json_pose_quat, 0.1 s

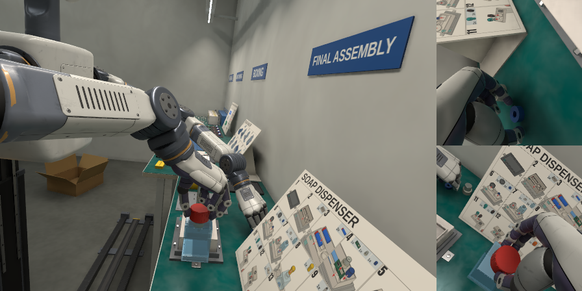R 463 -212 202, -2 14 -99, 99 14 0, 32, tips 15 22 124, 24 69 125, 6 70 125, -11 43 55, -22 42 50. L 655 47 18, 41 7 -91, -17 99 0, 21, tips 15 -22 124, 15 -72 125, 6 -43 74, -9 -40 66, -21 -39 59. Base. Camera 441 -680 447, 9 97 -22, 99 -6 12
{"right": {"position": [0.463, -0.212, 0.202], "rotation": [0.055, -0.652, -0.754, -0.047], "gripper": 0.032, "thumb": [0.015, 0.022, 0.124], "index": [0.024, 0.069, 0.125], "middle": [0.006, 0.070, 0.125], "ring": [-0.011, 0.043, 0.055], "little": [-0.022, 0.042, 0.050]}, "left": {"position": [0.655, 0.047, 0.018], "rotation": [0.214, -0.081, 0.973, 0.020], "gripper": 0.021, "thumb": [0.015, -0.022, 0.124], "index": [0.015, -0.072, 0.125], "middle": [0.006, -0.043, 0.074], "ring": [-0.009, -0.040, 0.066], "little": [-0.021, -0.039, 0.059]}, "base": [0.000, 0.000, 0.000]}

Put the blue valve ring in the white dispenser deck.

{"right": {"gripper": 0.018, "thumb": [0.017, 0.045, 0.118], "index": [0.022, 0.058, 0.122], "middle": [0.006, 0.058, 0.121], "ring": [-0.011, 0.044, 0.055]}, "left": {"position": [0.655, 0.047, 0.013], "thumb": [0.015, -0.022, 0.125], "index": [0.015, -0.071, 0.126], "ring": [-0.010, -0.040, 0.066]}}
